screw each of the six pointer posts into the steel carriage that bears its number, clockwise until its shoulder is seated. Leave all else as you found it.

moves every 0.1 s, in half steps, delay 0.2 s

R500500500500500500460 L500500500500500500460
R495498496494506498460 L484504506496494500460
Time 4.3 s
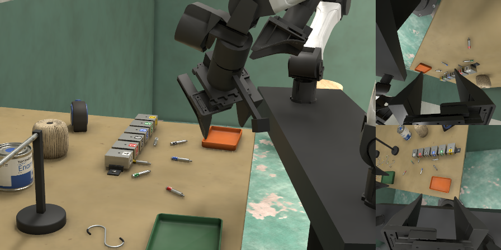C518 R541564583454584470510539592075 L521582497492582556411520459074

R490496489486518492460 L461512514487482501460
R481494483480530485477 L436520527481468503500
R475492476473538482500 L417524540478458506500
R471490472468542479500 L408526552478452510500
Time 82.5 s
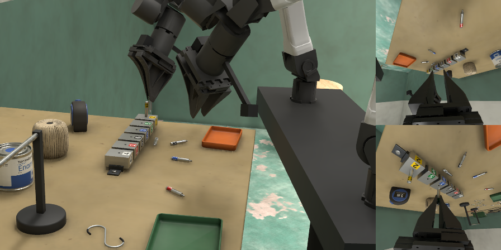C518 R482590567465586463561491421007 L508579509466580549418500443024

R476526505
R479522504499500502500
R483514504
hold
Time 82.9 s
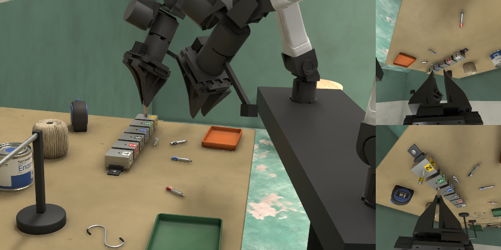C518 R479594570467588467566497425007 L508579509466580549418500443024

R493506501
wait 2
R497510503502500501500
R497514503503500499500
R498516504
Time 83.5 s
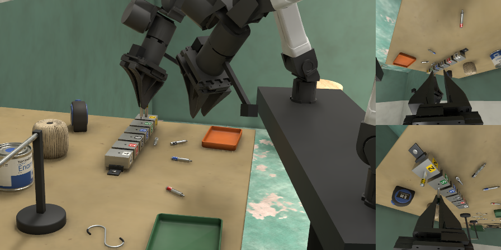C518 R478595570465588467565497424007 L508579509466580549418500443024

R501516503503500499500
R499514502503500499500
R503518503
R504520502502500496500
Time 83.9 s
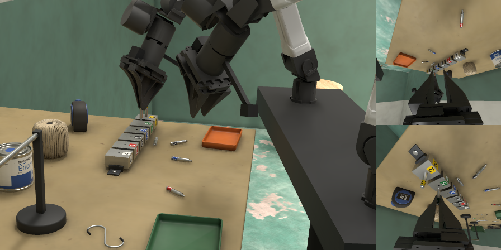C518 R478596570465588468565498424007 L508579509466580549418500443024

R503520503502500496500
R502518501
hold
hold
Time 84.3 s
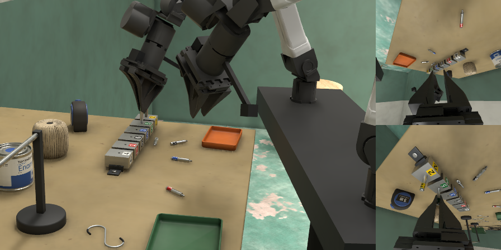C518 R478598571467589468565497424007 L508579509466580549418500443024

R503504497503524499500
R504500495504552502500
R503502497506578501500
R501508498507594499500
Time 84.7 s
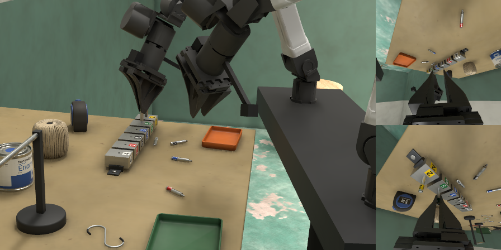C518 R478598570462589475552498414007 L508579509466580549418500443024

R501508498507604499500
R501506498506606501500
R501506498506606501500
R501504498506606501500
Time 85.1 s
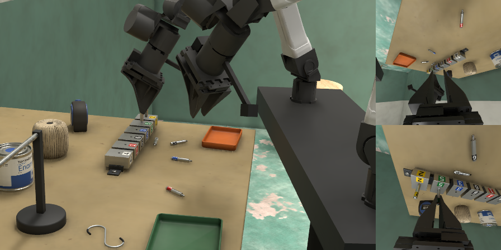C518 R478598571455589507486501401007 L508579509466580549418500443024

R503504499504598500500
R503504499504592500500
R503504499504578500500
R501504498504566500500
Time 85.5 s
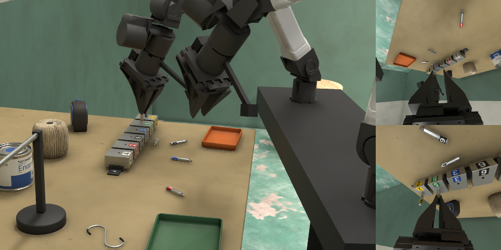C518 R478598571471588537426503433007 L508579509466580549418500443024

R502506501503554499500
R500506504501548498500
R501506503501538498500
R500506500501530498500
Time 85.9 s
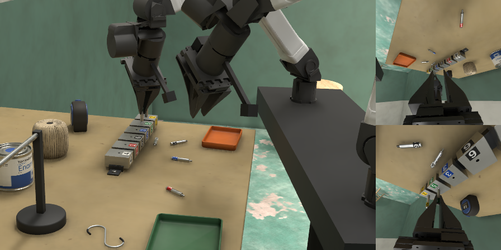C518 R478597572489587547405504470007 L508579509466580549418500443024

hold
R500508500498508499500
R500508500498504499500
hold
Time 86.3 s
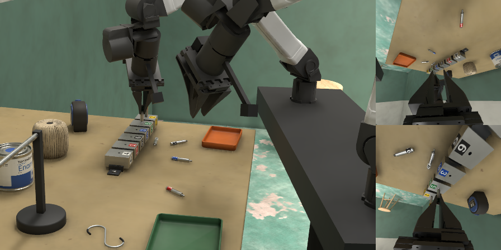C518 R478597572493587549402504479007 L508579509466580549418500443024

R500508500498504499511
hold
hold
hold
R500508500499500497500
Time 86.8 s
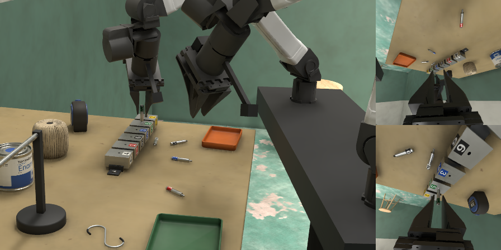C518 R478597571493587548402504479018 L508579510466580549418500443024

R500502500496486498500
R498496499494468499500
R500494500494458499500
R500490500493450501500
R498488499489432500500
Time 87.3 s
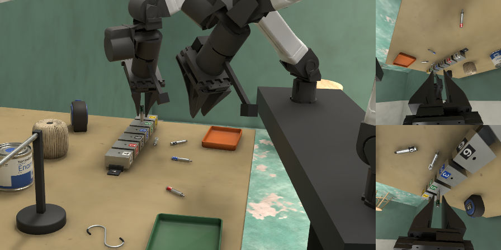C518 R478598571484589544409505458018 L508579510466580549418500443024

R498490499488414497500
R498492499487394494500
R500496500488382493500
R500496500491374492500
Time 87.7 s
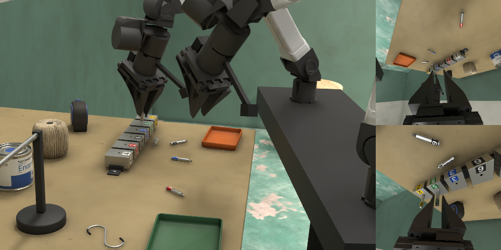C518 R478598571469592525442503419018 L508579510466580549418500443024

R500494500493374491500
R500498500496374489500
R501502503497374488500
R496502500498374488500
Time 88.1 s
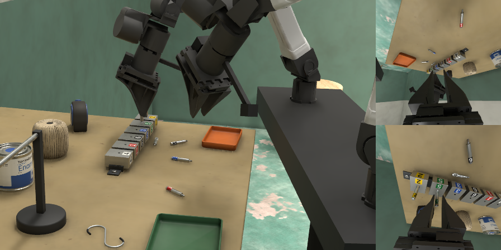C518 R479599570470595492524500403018 L508579510466580549418500443024

R494504499502374490500
R499506497503372493500
R502508494505370493500
R502508496506372496500
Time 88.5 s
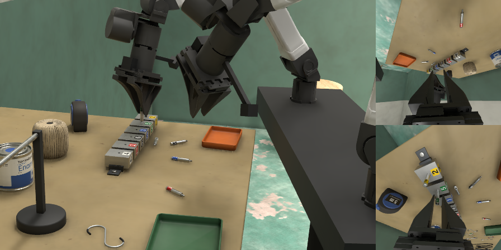C518 R479598570495597475594497467018 L508579510466580549418500443024

R501506498507374499500
R502506496506372501500
R501506494504380500500
R500506496503420499500
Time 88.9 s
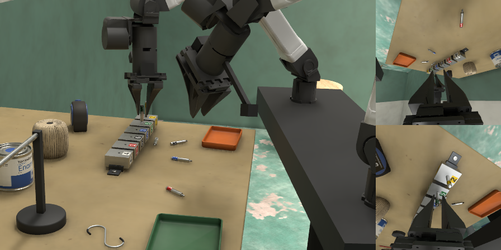C518 R479599571514598484586496550018 L508579510466580549418500443024

R499506497500466500500
hold
R502506496
R503504499503506499482
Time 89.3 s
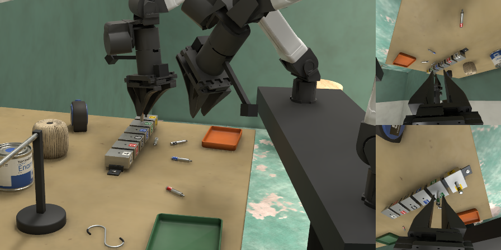C518 R479599570516598488572497569018 L508579510466580549418500443024

R501502498503548499500
R497500497502596501500
R495500502506622502500
R493500506506628502500
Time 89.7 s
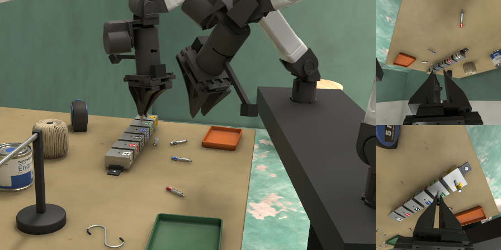C518 R479599570512598485590496543007 L508579510466580549418500443024

R496500505506628502500
R496500505506628502500
R496500505506630502500
R497500503506630502500
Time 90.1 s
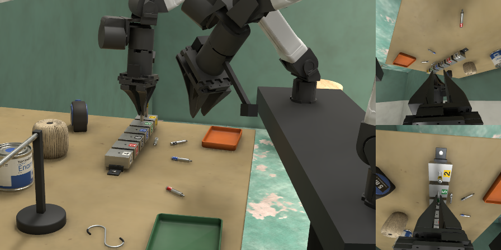C518 R478599571495599485586497449007 L508579510466580549418500443024

R497500503506628502500
R498498504506628502500
R500498504506630502500
R502500505506628501500
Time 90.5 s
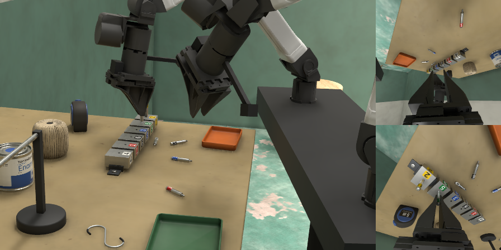C518 R478599571487599498515500401007 L508579510466580549418500443024

R504500506506628501500
R502498505506626501500
R502500505506628501500
R503500503506628501500
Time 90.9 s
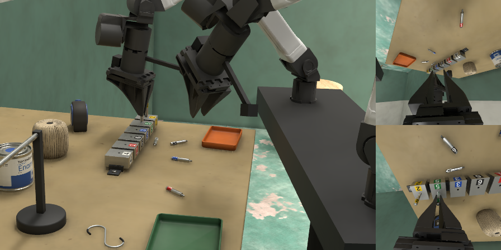C518 R478599571490599510442503418007 L508579510466580549418500443024

R505500498506626501500
R507500494504608500511
R499500502502528501500
R496500505499438502500
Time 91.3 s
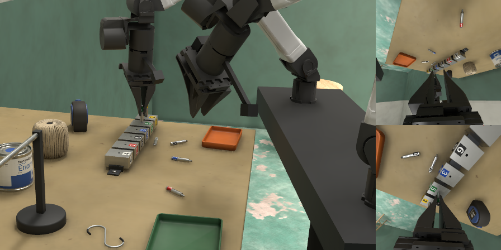C518 R479599571502598517401504489013 L508579510466580549418500443024

R497498497495386502500
R500498489493372501500
R501498492494370499500
R502498494496370500500
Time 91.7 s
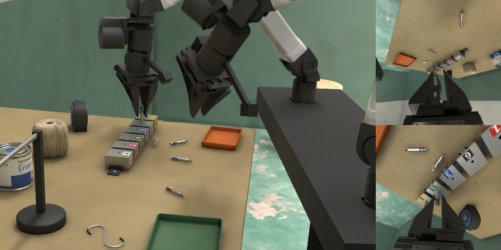C518 R478599570492599513423502436018 L508579510466580549418500443024

R500498496495372502500
R498500495495372502500
R502500494494370499500
R508500497494372498500
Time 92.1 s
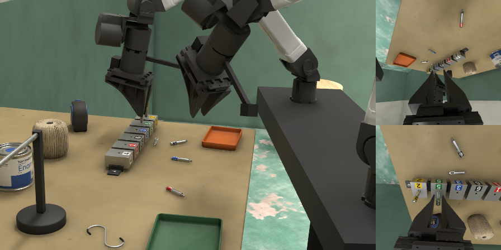C518 R478599570486599500502500400018 L508579510466580549418500443024

R506500496494372499500
R504500495494372499500
R503500497494370499500
R505498498494372499500
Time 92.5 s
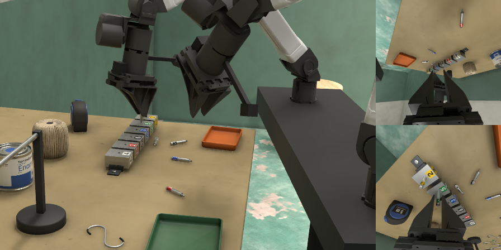C518 R479599570493599487577497437018 L508579510466580549418500443024

R503498497494374499500
R503498497494372499500
R503498503494372499500
R499496506496388500482
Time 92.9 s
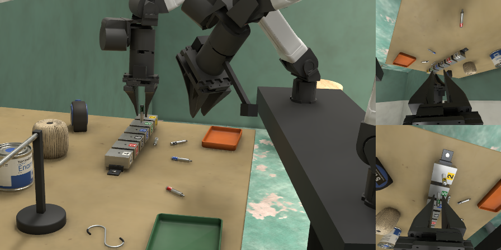C518 R479599571508598484598495519018 L508579510466580549418500443024

R502496496498470499500
R500496489500560500500
R496496498504616502500
R494496504506628502500
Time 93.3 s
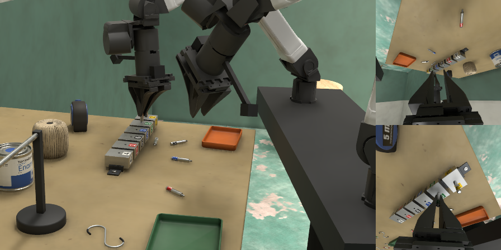C518 R479599571512598485590496543007 L508579510466580549418500443024

R495496502506628502500
R494496499504630502500
R494496499503628503500
R494496499505628504500
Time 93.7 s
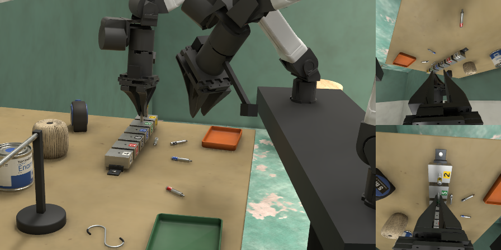C518 R478599571495599486585496448007 L508579510466580549418500443024

R494496499505628504500
R494496499503628503500
R496496500506626502500
R498496504506628501500
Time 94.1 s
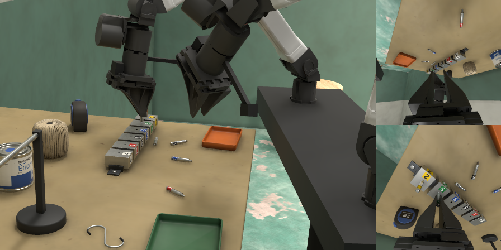C518 R478599571488599496526499403007 L508579510466580549418500443024

R498496504506628501500
R500496504506626501500
R499496506508630501500
R500496504508630501500
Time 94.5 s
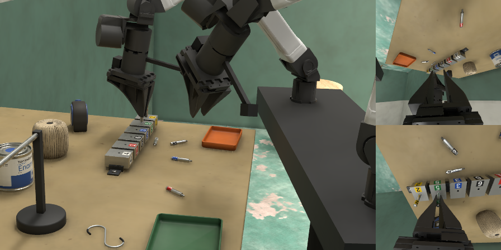C518 R478599571490599510443503418007 L508579510466580549418500443024

R503496499506626501500
R503496497504610500511
R497496503502528501500
R492496508499438502500
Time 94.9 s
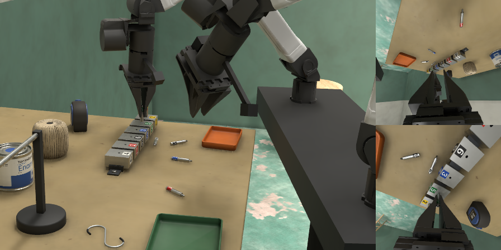C518 R479599570502598517401504489013 L508579510466580549418500443024

R494496498495384502500
R496496489493372501500
R496496494493372501500
R496498494495370502500
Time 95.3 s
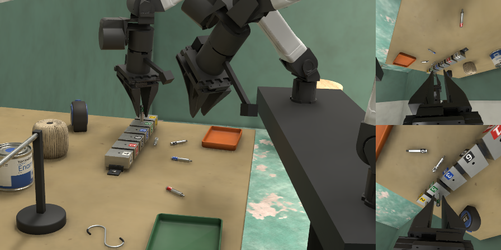C518 R479599570492599512431503428018 L508579510466580549418500443024

R496498494494370504500
R499498493495372502500
R502498494494372499500
R505498498494372498500
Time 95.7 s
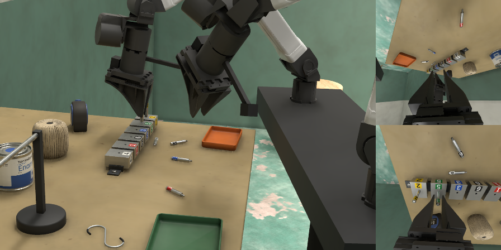C518 R478599570486599500502500400018 L508579510466580549418500443024

R503498497494372499500
R502498496494374499500
R502500496494374499500
R503498497494372499500
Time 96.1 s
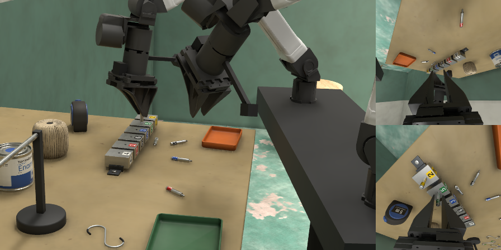C518 R479599570494599487577497437018 L508579510466580549418500443024

R502498494491372500500
R502498496492374499500
R503498503494374499500
R501496507496384500500
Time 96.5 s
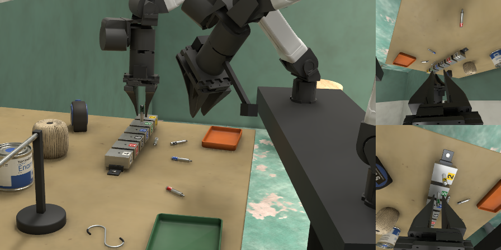C518 R479599571508598483598495520018 L508579510466580549418500443024

R501496503497422501500
hold
hold
R501496503500500500500
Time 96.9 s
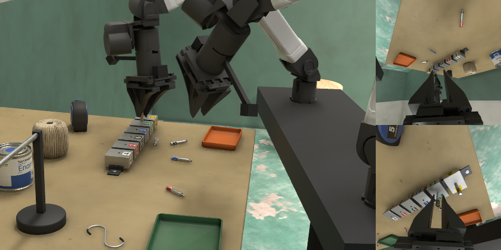C518 R479599571516598488573496568018 L508579510466580549418500443024

hold
R501494503500508500482
R502494496502548501500
R500494489502592501500
R498494499504622502500
R496494505506630502500
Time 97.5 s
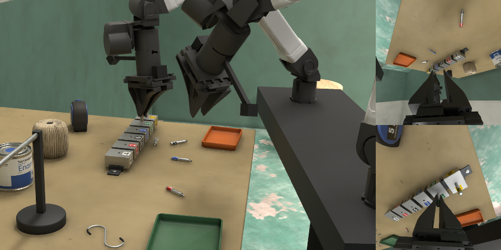C518 R479599570512598485590496544007 L508579510466580549418500443024

R497496503506626502500
R496496500504628502500
R496496500504630502500
R496496500505628504500
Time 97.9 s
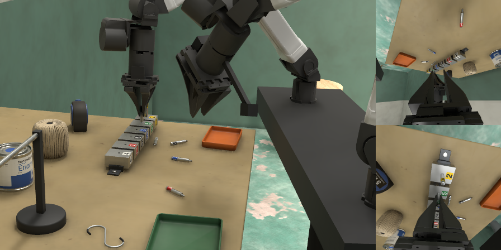C518 R478599571499599484595496468007 L508579510466580549418500443024

R495496502505628504500
R495496502504626502500
R497496503506628502500
R500494504506628501500
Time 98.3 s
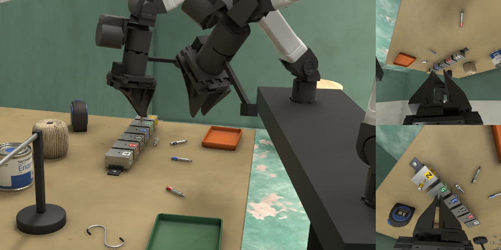C518 R478599571488599496526499403007 L508579510466580549418500443024

R500494504506628501500
R500494504506628501500
R499494506506628501500
R500494504506630501500
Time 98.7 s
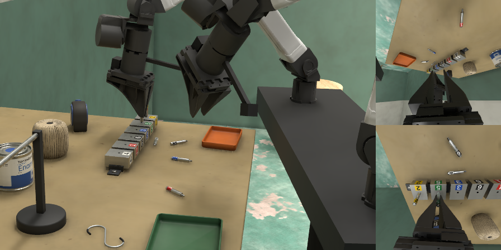C518 R478599571490599510443503418007 L508579510466580549418500443024

R503494499506628501500
R502494496506612501511
R497496503502528501500
R491496505498438504500
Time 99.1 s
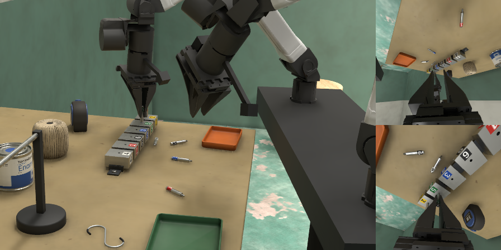C518 R479599570501599517402504481011 L508579510466580549418500443024

R495496496495386502500
R500496491493370501500
R501496494494370499500
R499498493495370502500
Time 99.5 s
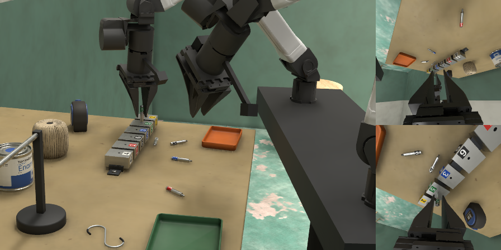C518 R478599570493599513424503435018 L508579510466580549418500443024

R498498495495370502500
R498498495495372502500
R502498496494372499500
R504498495494370499500
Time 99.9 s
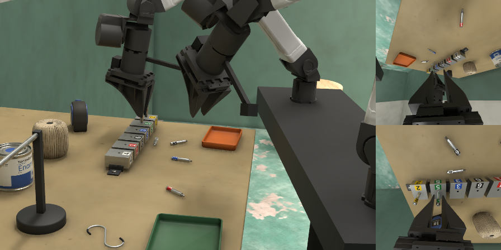C518 R478599570487599502490500401018 L508579510466580549418500443024

R504498495494372499500
R503500497494374499500
R503500497494372499500
R503498497492372499500
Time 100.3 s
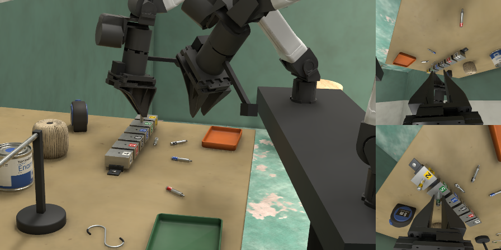C518 R479599570494599487578497437018 L508579510466580549418500443024

R506498496493372497500
R505498498494374499500
R500496500494374499500
R498496504494392499482
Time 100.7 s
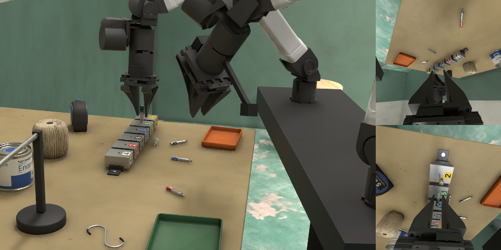C518 R479599571507598484599494509018 L508579510466580549418500443024

R500496496497470501500
R500496489501560503500
R498496499504614502500
R496496505506628502500
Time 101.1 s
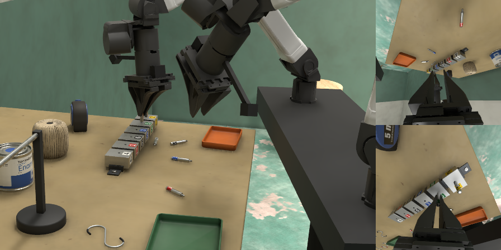C518 R479599570513598486586496552007 L508579510466580549418500443024

R497496503506630502500
R496496500504628502500
R496496500503626503500
R496496500505628504500
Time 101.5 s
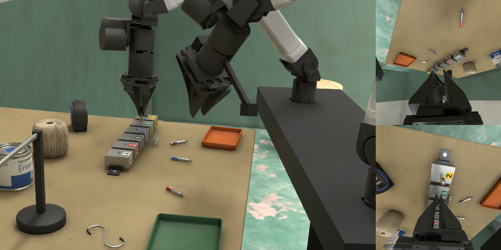C518 R478599571497599485591496458007 L508579510466580549418500443024

R495496502506628502500
R495496502504628502500
R497496503506628502500
R500496504506628501500
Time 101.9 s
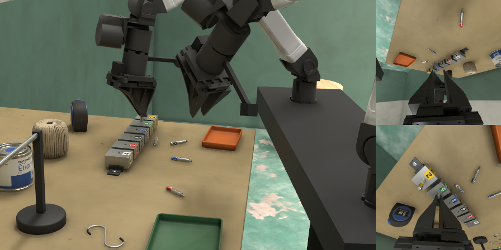C518 R478599571488599496525499403007 L508579510466580549418500443024

R500498504506628501500
R499498506506628501500
R499498506508630501500
R502498505508630501500
